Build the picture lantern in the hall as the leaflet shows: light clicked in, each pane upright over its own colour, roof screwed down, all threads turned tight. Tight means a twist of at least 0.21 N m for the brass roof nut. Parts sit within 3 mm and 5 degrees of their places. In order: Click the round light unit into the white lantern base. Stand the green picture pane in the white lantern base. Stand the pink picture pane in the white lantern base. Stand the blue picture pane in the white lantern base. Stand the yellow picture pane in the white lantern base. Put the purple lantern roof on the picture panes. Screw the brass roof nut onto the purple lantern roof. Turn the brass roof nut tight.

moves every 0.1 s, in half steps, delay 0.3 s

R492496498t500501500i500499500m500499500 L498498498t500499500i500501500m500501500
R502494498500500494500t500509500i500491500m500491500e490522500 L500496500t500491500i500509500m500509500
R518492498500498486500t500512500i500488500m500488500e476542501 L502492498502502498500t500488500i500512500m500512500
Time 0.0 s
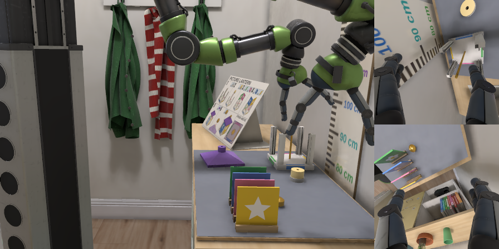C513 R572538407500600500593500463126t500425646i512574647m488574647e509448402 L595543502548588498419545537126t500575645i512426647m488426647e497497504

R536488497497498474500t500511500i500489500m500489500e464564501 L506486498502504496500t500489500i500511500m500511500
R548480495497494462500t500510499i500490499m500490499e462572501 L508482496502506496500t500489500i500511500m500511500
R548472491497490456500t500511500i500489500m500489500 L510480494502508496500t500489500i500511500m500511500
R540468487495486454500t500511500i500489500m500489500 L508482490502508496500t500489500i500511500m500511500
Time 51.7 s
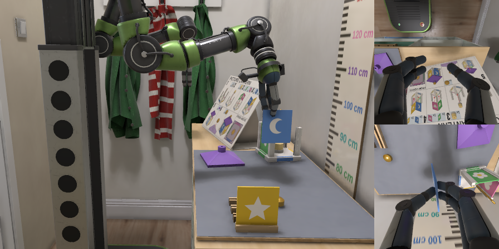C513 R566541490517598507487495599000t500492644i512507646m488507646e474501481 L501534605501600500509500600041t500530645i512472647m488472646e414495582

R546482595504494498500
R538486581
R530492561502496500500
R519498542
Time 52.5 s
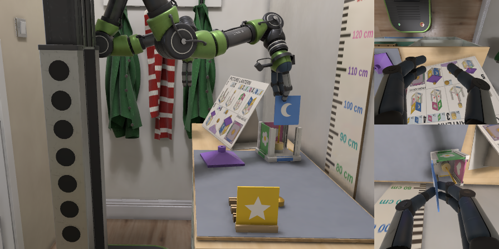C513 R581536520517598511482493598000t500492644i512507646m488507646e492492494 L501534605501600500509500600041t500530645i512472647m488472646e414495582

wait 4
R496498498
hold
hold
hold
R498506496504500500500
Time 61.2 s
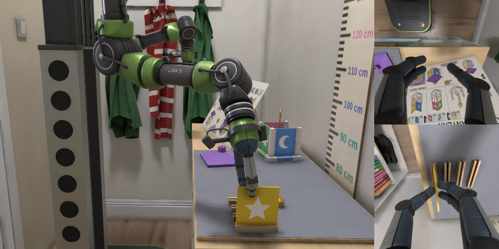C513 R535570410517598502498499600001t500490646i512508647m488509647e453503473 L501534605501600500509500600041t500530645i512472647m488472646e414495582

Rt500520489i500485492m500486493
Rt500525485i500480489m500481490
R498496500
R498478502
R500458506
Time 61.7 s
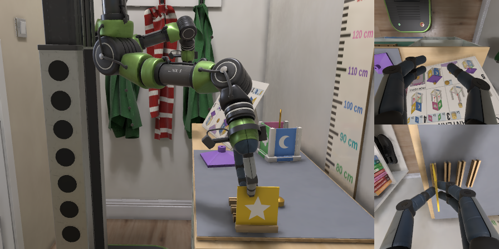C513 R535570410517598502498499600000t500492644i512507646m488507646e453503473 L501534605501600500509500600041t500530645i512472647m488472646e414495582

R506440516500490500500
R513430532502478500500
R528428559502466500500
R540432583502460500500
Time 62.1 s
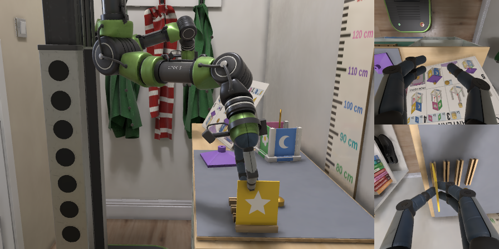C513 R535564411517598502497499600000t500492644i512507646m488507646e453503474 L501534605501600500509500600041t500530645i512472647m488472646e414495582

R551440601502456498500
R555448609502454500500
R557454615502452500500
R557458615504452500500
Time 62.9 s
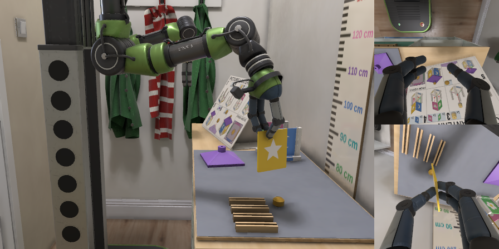C513 R552545443513598511449497586000t500492644i512507646m488507646e453503474 L501534605501600500509500600041t500530645i512472647m488472646e414495582

R559474618504452500500
R561474618504452500500
R561476618504454500500
R561478618502454500500
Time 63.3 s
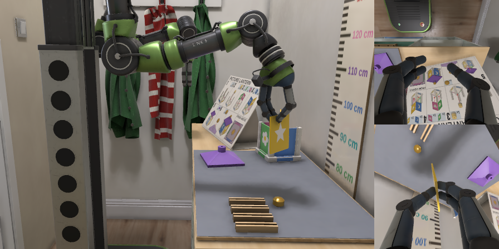C513 R562540464509598515426496568000t500492644i512507646m488507646e460503473 L501534605501600500509500600041t500530645i512472647m488472646e414495582

R559480618502454502500
R559482618502454502500
R559484620502454500500
R559484620502452500500
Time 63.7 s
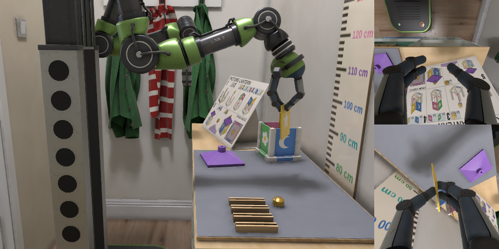C513 R573536485503598518411495544000t500492644i512507646m488507646e472501476 L501534605501600500509500600041t500530645i512472647m488472646e414495582

R559486620502452500500
R559490618502454500500
R557494613502456500500
R553498603502460500500
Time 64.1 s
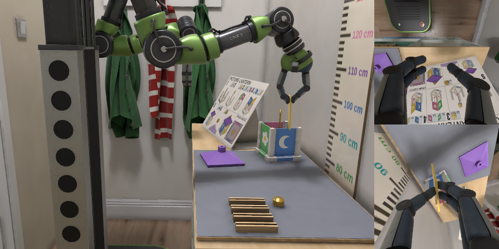C513 R584534506497598518402494517000t500492644i512507646m488507646e486497481 L501534605501600500509500600041t500530645i512472647m488472646e414495582

R544502587502466500500
R534506571502472500500
R521510547502480500500
R513512528502488500500
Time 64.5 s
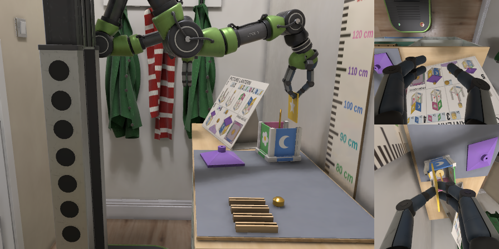C513 R593534525491598517401493492000t500492644i512507646m488507646e499490488 L501534605501600500509500600041t500530645i512472647m488472646e414495582

R506510512502494500500
hold
hold
hold
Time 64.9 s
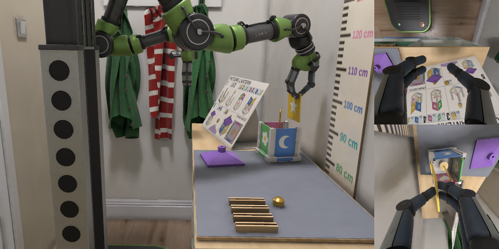C513 R597536532489598517402492482000t500492644i512507646m488507646e504486491 L501534605501600500509500600041t500530645i512472647m488472646e414495582

hold
Rt500521488m500480489
hold
R496498496
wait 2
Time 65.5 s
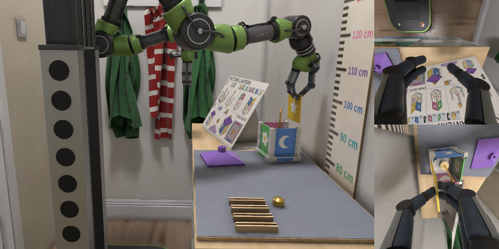C513 R597536532489598517402492482000t500492644i512507646m488507646e504486491 L501534605501600500509500600041t500530645i512472647m488472646e414495582

hold
R500506500498498504500
R502514500496498506500
R502520500496498506500
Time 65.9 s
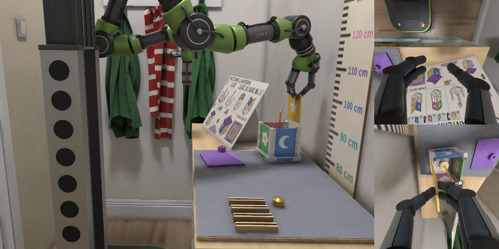C513 R597536532489598517402492482000t500492644i512507646m488507646e504486491 L501534605501600500509500600041t500530645i512472647m488472646e414495582

R500524498
R498530498
R498540498
R496558498
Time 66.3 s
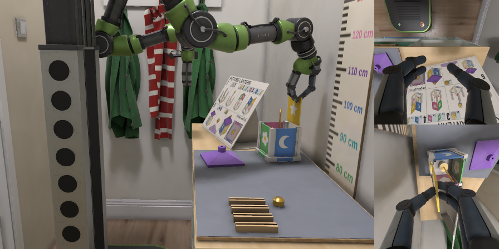C513 R597540532486598515403489481000t500492644i512507646m488507646e506485492 L501534605501600500509500600041t500530645i512472647m488472646e414495582

R498576498
R498584498
R498580498
R498564500
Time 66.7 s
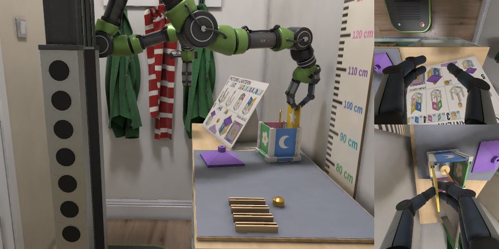C513 R597549532485598515403488481000t500492644i512507646m488507646e506484492 L501534605501600500509500600041t500530645i512472647m488472646e414495582

R498550500
R498534500
R498522498
R498512498
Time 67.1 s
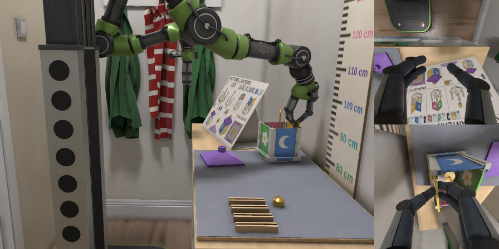C513 R597562532485598515403488481000t500492644i512507646m488507646e509482493 L501534605501600500509500600041t500530645i512472647m488472646e414495582

hold
hold
hold
Rt500516492i500485493m500485492
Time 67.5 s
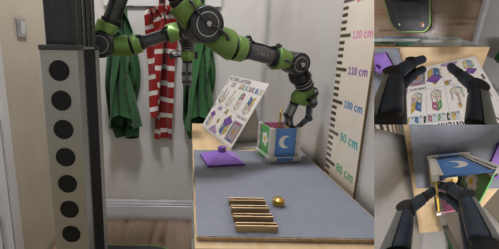C513 R597565532486598515402489481000t500492644i512507646m488507646e510481493 L501534605501600500509500600041t500530645i512472647m488472646e414495582

Rt500506498i500495498m500495498
Rt500499500i500501500m500501500
Rt500498500i500502500m500502500
Rt500497500i500503500m500503500
Rt500497500i500503500m500503500
Rt500497500
Ri500503500m500502500
R496494498t500498500m500502500
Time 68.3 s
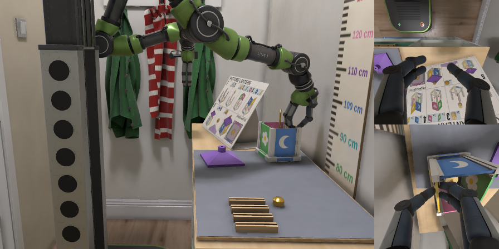C513 R597565532486598515402489481005t500489645i512511646m488511646e510481493 L501534605501600500509500600041t500530645i512472647m488472646e414495582

R496478498t500498501i500502500
R496462496
R488454486500504500500
R473456471500508500500m500501500
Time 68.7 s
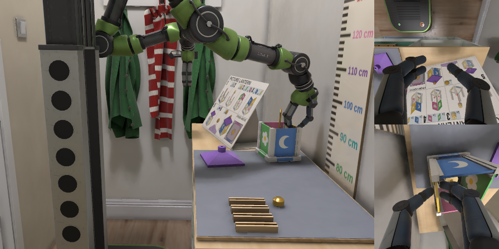C513 R597564532486598515402489481010t500486645i512513646m488513646e509482493 L501534605501600500509500600041t500530645i512472647m488472646e414495582

R445462445500514498500
R420466428500520496500
R396470425498524496500
R382476431498524496500
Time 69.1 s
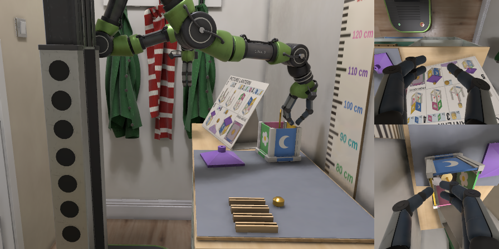C513 R593557527487598516402490485012t500485645i512514646m488514646e501488490 L501534605501600500509500600041t500530645i512472647m488472646e414495582

R373486445498524498500
R367494459498524498500
R363504480498526498500
R364514496498526496500
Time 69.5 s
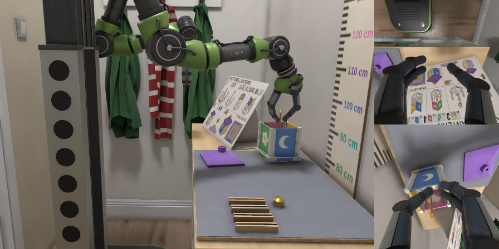C513 R574552515493598517400493499012t500485645i512514646m488514646e478500481 L501534605501600500509500600041t500530645i512472647m488472646e414495582

R366528513496524496500
R373542525496524498500
R389556535498524498500
R411568536498522498500
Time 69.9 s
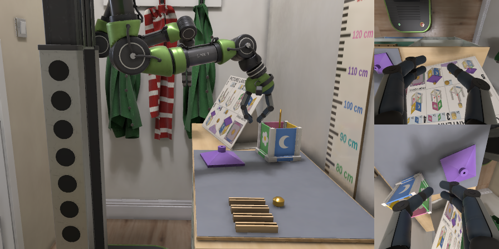C513 R551554513498599516401495515012t500485645i512514646m488514646e455503475 L501534605501600500509500600041t500530645i512472647m488472646e414495582

R437572530498518498500
R461568523498514498500
R478554513500510500500
R490538506500508500500
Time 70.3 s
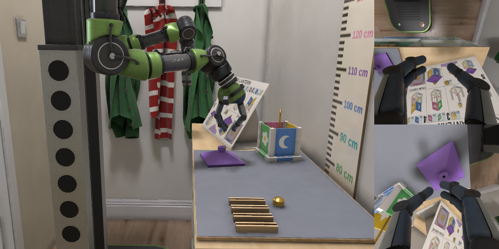C513 R534565519501599514404497528012t500485645i512514646m488514646e445503469 L500534605501600500509500600041t500530645i512472647m488472646e414495582

R496522502
hold
hold
hold
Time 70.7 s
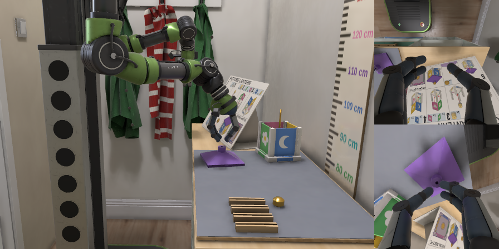C513 R532573521502599513406498533012t500485645i512514646m488514646e446503469 L501534605501600500509500600041t500530645i512472647m488472646e414495582

hold
hold
hold
R500500500
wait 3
R498494500 L498494500
R498482500e500484500 L498482500e500484500
R498468500e500468500 L498468500e500468500
R500460500e500458500 L498460500e500456500
R500468498e500464500 L498468498e500464500
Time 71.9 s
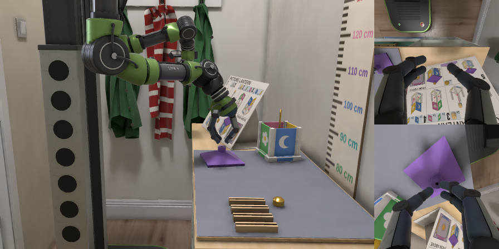C513 R532573521502599513406498533012t500485645i512514646m488514646e446503469 L501533605501600500509500600041t500530645i512472647m488472646e414495582

hold
R498492500
R498498500 L500498500
hold
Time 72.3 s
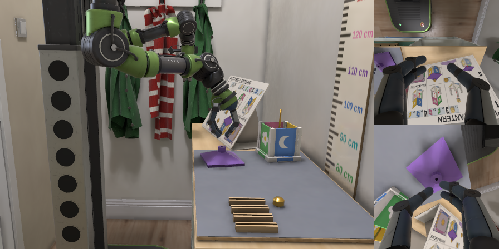C513 R532567521502599513406498533012t500485645i512514646m488514646e446496469 L500527605501600500509500600041t500530645i512472647m488472646e414489582

hold
hold
R498486500t500494500i500506500m500506500
R498480500t500485500i500515500m500514500
R498494500m500514500
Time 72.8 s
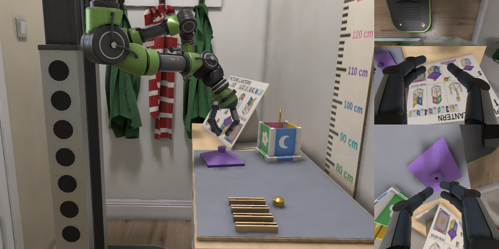C513 R532567521502599513406498533012t500485645i512514646m488514646e446496469 L501527605501600500509500600041t500530645i512472647m488472646e414489582

R498520498
R500540498502502500500
R500546498
R498540500
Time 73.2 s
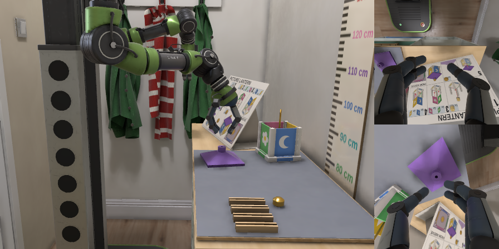C513 R532566521502599513406498533037t500472646i512526647m488526646e446496469 L501527605501600500509500600041t500530645i512472647m488472646e414489582

R498528500
R498516500
hold
hold
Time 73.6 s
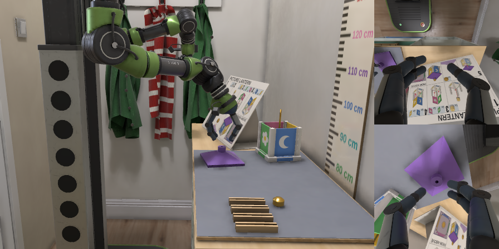C513 R532573521502599514406497534042t500470646i512529647m488529646e447496469 L501527605501600500509500600041t500530645i512472647m488472646e414489582

hold
R500516498
R502532496
R502538496498498500500
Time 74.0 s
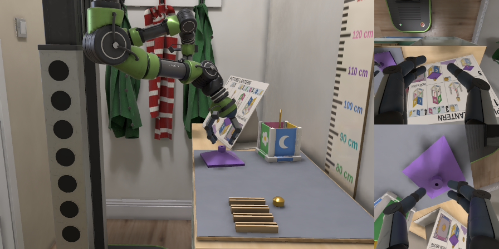C513 R532575521502599514406497534042t500470646i512529647m488529646e447496470 L501527605501600500509500600041t500530645i512472647m488472646e414489582

R500530498
R498518500
hold
hold
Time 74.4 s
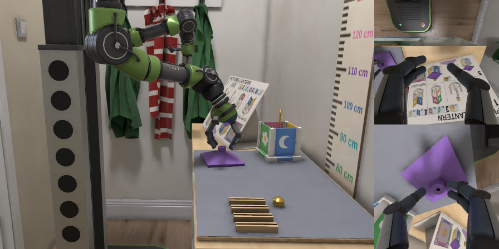C513 R532580521502599514406497534042t500470646i512529647m488529646e449497471 L501527605501600500509500600041t500530645i512472647m488472646e414489582

hold
Rt500504500i500496500m500497500
Rt500505500i500495500m500496500
Rt500505500i500495500m500496500
Rt500505500i500495500m500496500
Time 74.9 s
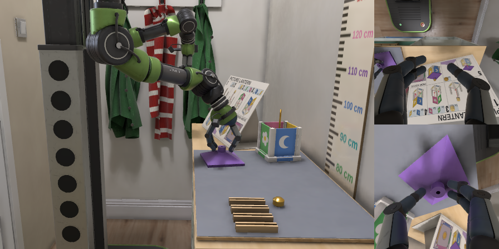C513 R532581521502599513406498533041t500471646i512528647m488529646e449497471 L501527605501600500509500600041t500530645i512472647m488472646e414489582

Rt500505500i500495500m500496500
Rt500505500i500495500m500496500
Rt500505500i500495500m500496500
Rt500505500i500498500m500496500
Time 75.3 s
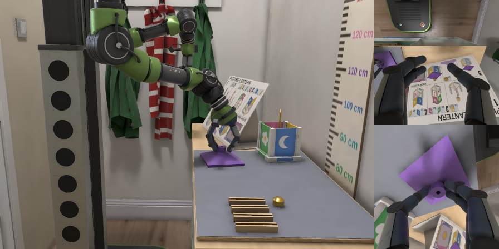C513 R532581521502599513406498533028t500477646i512522647m488524646e449497471 L501527605501600500509500600041t500530645i512472647m488472646e414489582

Rt500505500i500501500m500496500
Rt500500499m500496501
Rt500499500m500499501
Rt500511496i500491497m500494498
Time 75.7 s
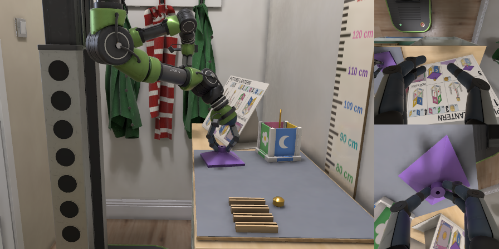C513 R532581521502599513406498533021t500482646i512521647m488519646e449497471 L501527605501600500509500600041t500530645i512472647m488472646e414489582

Rt500520492i500484495m500487495
Rt500517493i500486496m500488495
R500496500t500516493i500486495m500487495
R500476500t500517493i500485495
R502448500m500487495
